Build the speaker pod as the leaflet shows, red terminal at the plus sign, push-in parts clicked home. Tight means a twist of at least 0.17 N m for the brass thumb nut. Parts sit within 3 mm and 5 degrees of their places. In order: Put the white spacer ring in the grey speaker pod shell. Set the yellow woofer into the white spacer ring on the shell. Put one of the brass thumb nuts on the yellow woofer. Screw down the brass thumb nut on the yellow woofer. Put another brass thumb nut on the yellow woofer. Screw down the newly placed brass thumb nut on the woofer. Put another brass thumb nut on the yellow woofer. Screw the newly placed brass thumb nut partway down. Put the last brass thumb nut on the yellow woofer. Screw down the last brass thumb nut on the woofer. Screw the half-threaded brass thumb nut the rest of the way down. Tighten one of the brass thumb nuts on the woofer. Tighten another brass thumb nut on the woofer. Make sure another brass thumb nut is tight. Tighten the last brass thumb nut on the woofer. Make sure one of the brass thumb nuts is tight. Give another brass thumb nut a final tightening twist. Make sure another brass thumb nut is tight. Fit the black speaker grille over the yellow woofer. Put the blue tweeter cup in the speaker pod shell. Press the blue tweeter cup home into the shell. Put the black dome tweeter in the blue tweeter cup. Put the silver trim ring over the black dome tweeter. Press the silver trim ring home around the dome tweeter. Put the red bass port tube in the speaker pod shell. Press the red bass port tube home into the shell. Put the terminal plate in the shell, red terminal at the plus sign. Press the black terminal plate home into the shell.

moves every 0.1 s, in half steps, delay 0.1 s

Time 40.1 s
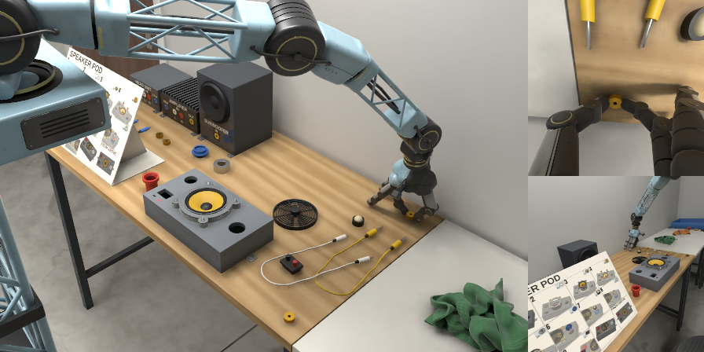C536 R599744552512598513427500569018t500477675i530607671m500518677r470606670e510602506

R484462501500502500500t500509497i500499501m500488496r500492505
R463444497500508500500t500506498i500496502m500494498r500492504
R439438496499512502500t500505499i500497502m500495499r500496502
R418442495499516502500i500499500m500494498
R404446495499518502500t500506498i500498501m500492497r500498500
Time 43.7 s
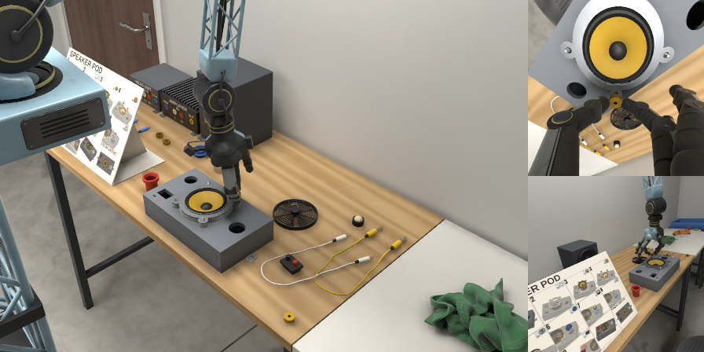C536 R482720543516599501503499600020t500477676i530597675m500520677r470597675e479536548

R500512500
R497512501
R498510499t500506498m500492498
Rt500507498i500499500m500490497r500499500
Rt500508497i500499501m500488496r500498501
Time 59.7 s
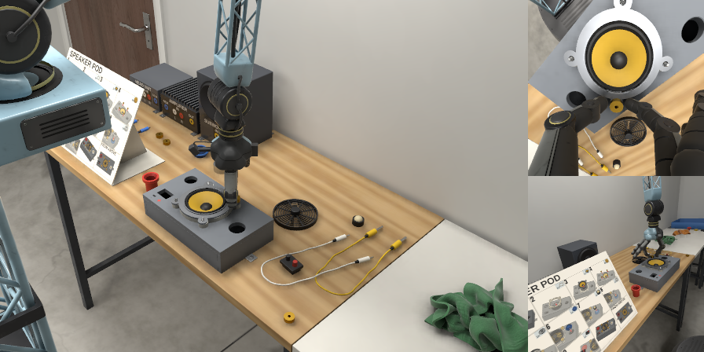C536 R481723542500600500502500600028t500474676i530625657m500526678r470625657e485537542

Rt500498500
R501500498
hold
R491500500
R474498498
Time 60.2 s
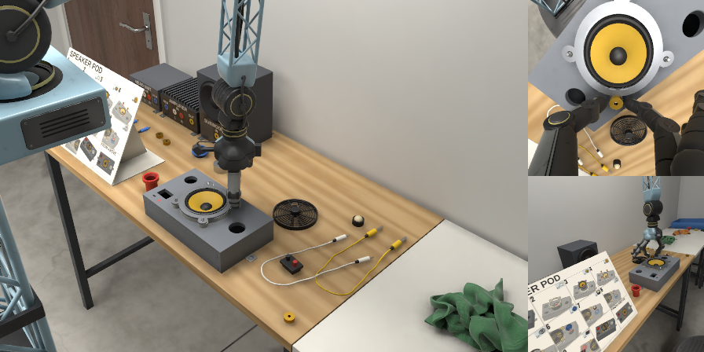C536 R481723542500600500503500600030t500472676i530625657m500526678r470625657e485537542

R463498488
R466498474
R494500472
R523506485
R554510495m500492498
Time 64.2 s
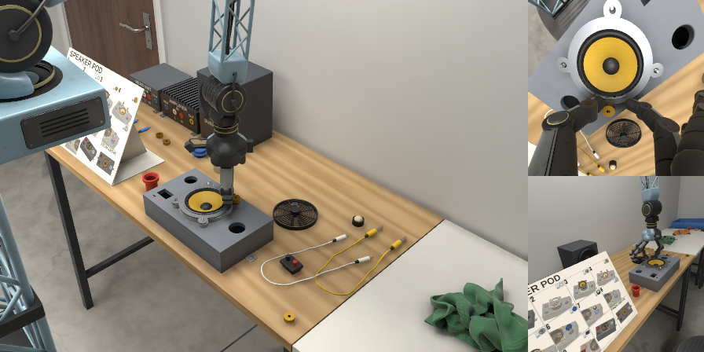C536 R477723544501600500502500600030t500471676i530625657m500525678r470625657e483537545

R538498492t500502500
R523500503t500500501
Rt500499500
Rt500499500
hold
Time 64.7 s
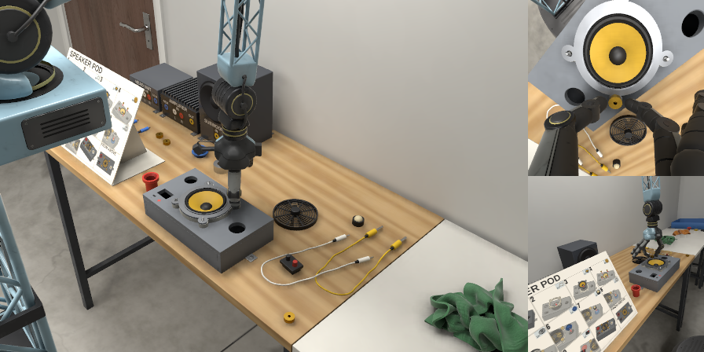C536 R481722543500600500503500600029t500473676i530625657m500525678r470625657e485537542

R498500499
R483500498
R465500494
R461498480
R475498470e513500482
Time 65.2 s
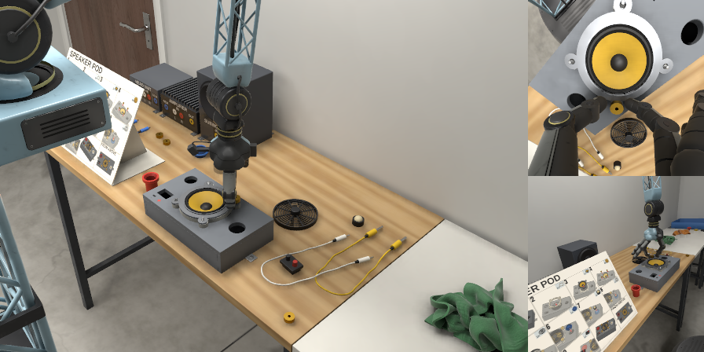C536 R477722541501600500503500600031t500472676i530625657m500526679r470625657e484537543

R509502478
R538508490m500494498
R566510497m500492498
R580506495m500490498
R561506521m500488497
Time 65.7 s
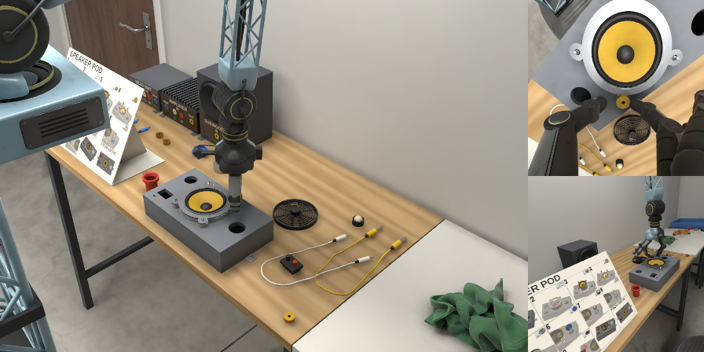C536 R486724539500600500503500600032t500472676i530625657m500528679r470625657e489538537

R522500558m500495499
R470498556m500501500
R435496523m500503501
R424492500
R419490497
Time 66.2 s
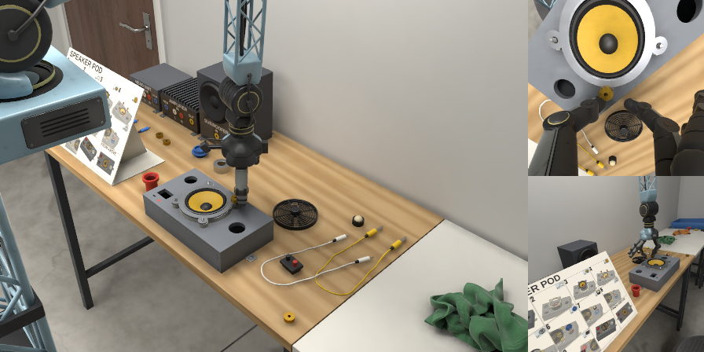C536 R482723545500600500502500600034t500467677i530625657m500525678r470625657e483538544

R444490479t500506498
R480498446t500505499
R519504444
R555508476t500501500
R572508498
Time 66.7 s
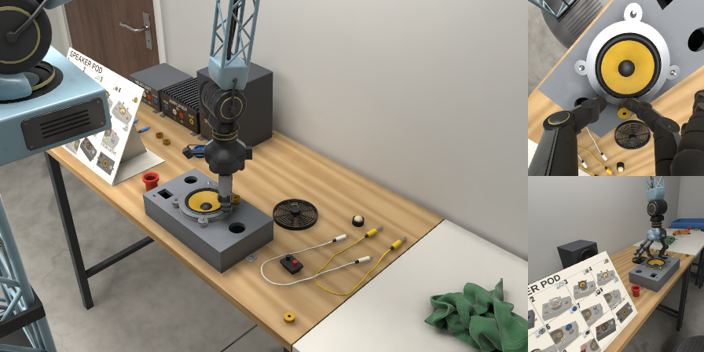C536 R477722538499600500502500600033t500473676i530625657m500529678r470625657e486538540

R588510499
R564506521m500492498
R524500555
R469496558m500499500
R436496526
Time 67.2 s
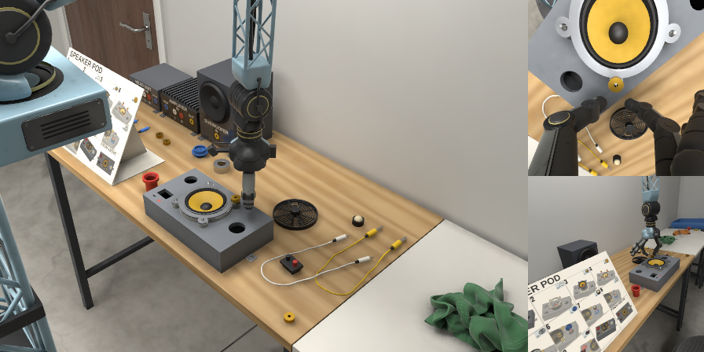C536 R488724547500600500503500600029t500473676i530625657m500525678r470625657e485538542

R424492500
R420490498
R445492480t500507499
R481498444t500505499
R526506444t500502499
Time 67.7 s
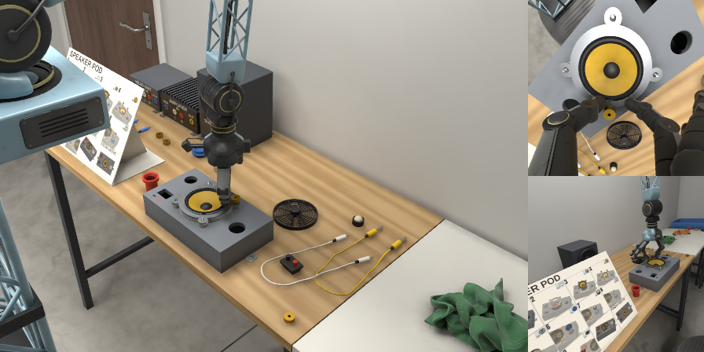C536 R474722542501600500502500600030t500472676i530625657m500525678r470625657e483537544

R555508474
R572508498
R589510502
R564508520m500491498
R523500556
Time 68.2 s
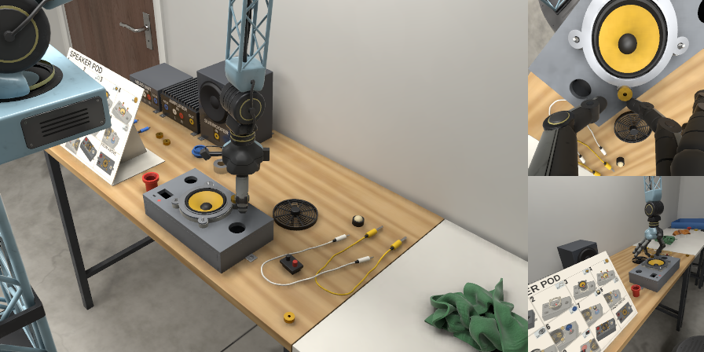C536 R490724539500600500503500600030t500472675i530625657m500526678r470625657e489539537

R467496557m500499500
R435496528
R424494500
R421490501t500504500
R451492496t500507499e495494502
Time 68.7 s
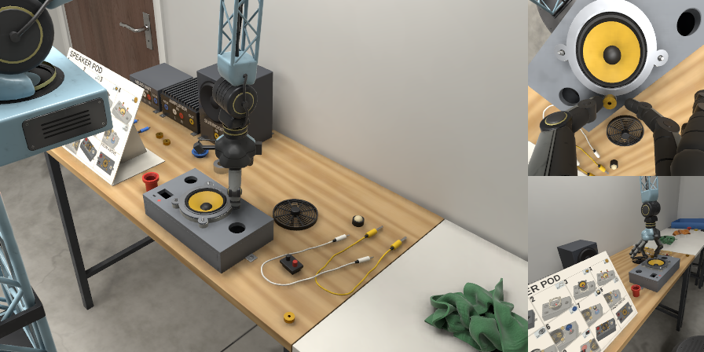C536 R478722546500600500503500600034t500468676i530625657m500525678r470625657e481537546

R490498475t500506499e516498477
R516502468e526502466
R536500482t500505499e524500470
R532500498t500501500
Rt500499500
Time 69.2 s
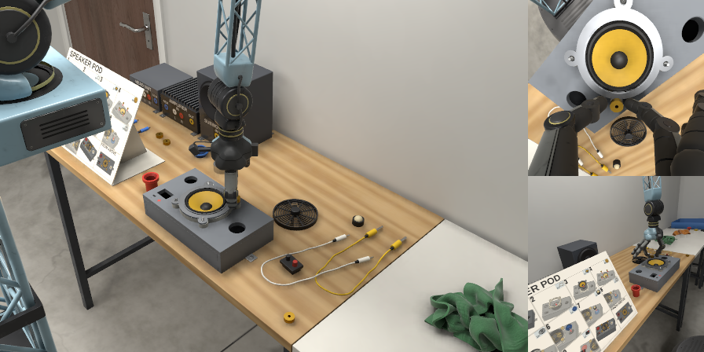C536 R481722543500600500503500600028t500474676i530625657m500525678r470625657e485537542

hold
hold
hold
R501484503
R500466504500502500500t500498500m500502500
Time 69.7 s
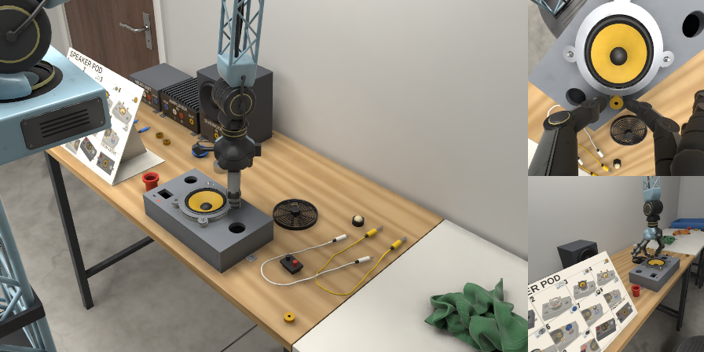C536 R481722542500600500503500600030t500472676i530625657m500525678r470625657e485536541

R493444523500510500500t500496500m500504500
R483436547500518500500t500497500
R478434576500528500500
R470442592497534501500
R466448599497538501500
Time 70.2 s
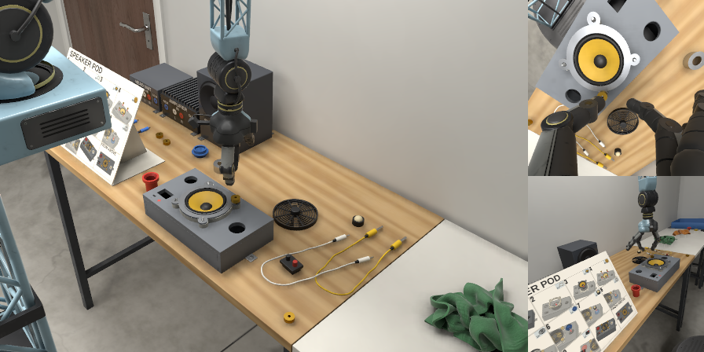C536 R477707555500600500521500598036t500469676i530625657m500529678r470625657e471522548

R463454602500540500500
R462460599500540500500
R458464598500540500500
R458466598498540499500
R455468594498540499500
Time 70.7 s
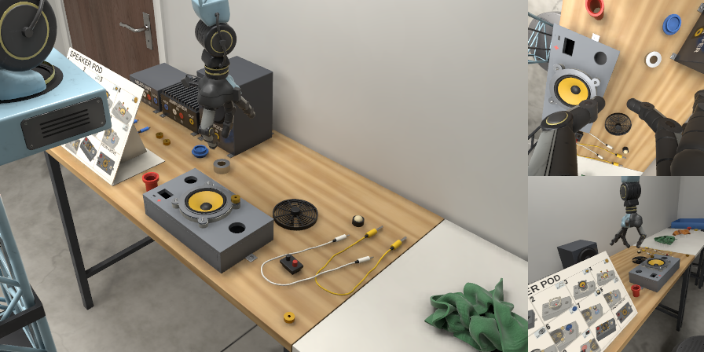C536 R468697581500600500553500585037t500469676i530625657m500529678r470625657e445515564

R456470592500540500500e383496556
R455472590500540500500e386500548
R453474590500540500500e388504545
R451476590498538499500
R452478588499538497500
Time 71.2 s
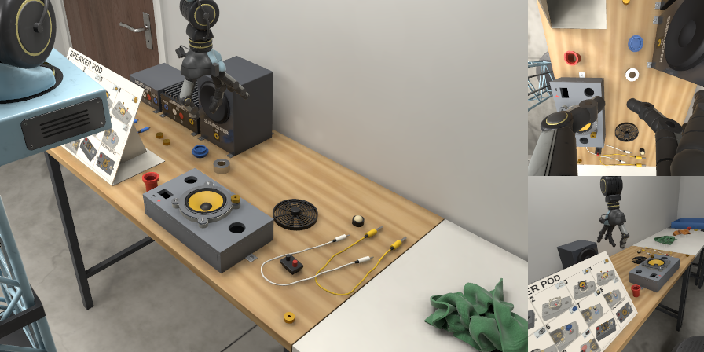C536 R456690604500600500579500561037t500469676i530625657m500529678r470625657e416515576

R451480585501540498500
R447480583501540498500
R446482582500540500500
R444484581500540500500e406528522
R444486581500540500500
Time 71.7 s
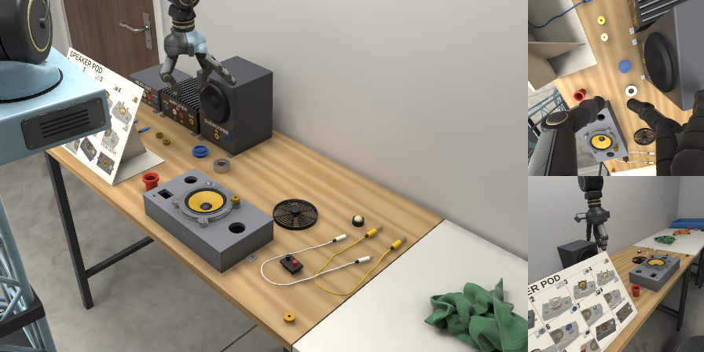C536 R443685625500600500595500530037t500469676i530625657m500529678r470625657e392520583

R442488581501540498500
R443490579501540498500
R441494578500540500500
R440498575500540500500
R437504573500540500500e431550513
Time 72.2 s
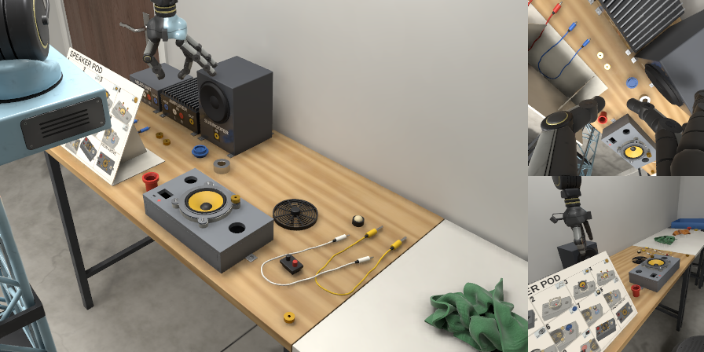C536 R428683645500600499600500495037t500469676i530625657m500529678r470625657e374529587

R437512569501538498500e436554513
R445528557501532498500e450558515
R458546544501524498500
R478572522500514500500
R491592509
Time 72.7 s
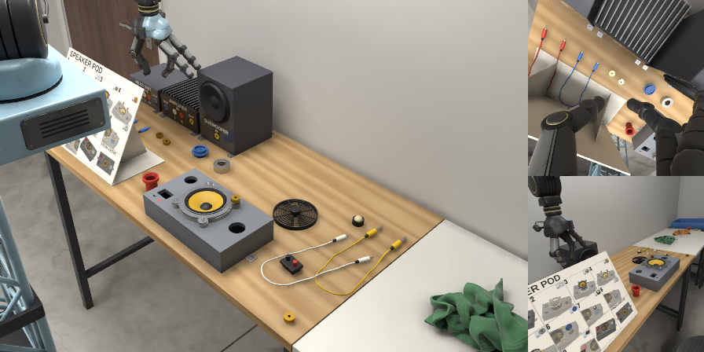C536 R415691658501600499596498471037t500469676i530625657m500529678r470625657e363544591

R500608500
R504628496502498505500i500495506e534584530
R510648494e561592535
R507670490i500487515
R502504510499502506500i500486515 B500500500
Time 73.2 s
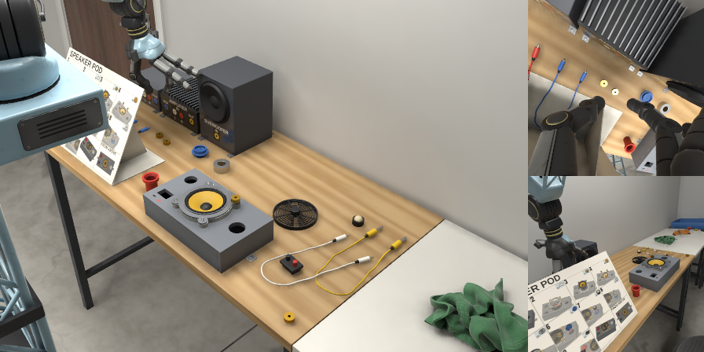C536 R415704659522598502593480469037t500469676i530638642m500529678r470625657e347560591

R506498505i500483518
Ri500482518
R509496500500496518500i500495505
Ri500501499
R496498498501502512500i500501499
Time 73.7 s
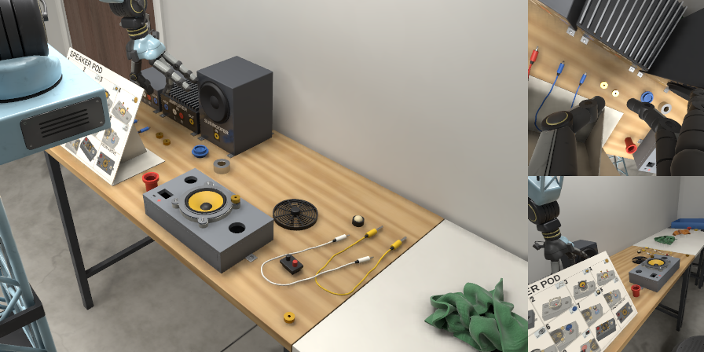C536 R415704660520598501593482467037t500469676i530620661m500529678r470625657e349559591

R485508499503510513500
R476518499503518517500i500505495
R476526495503524517500i500505496
R479536494501520516500
R482556496501514516500i500505496
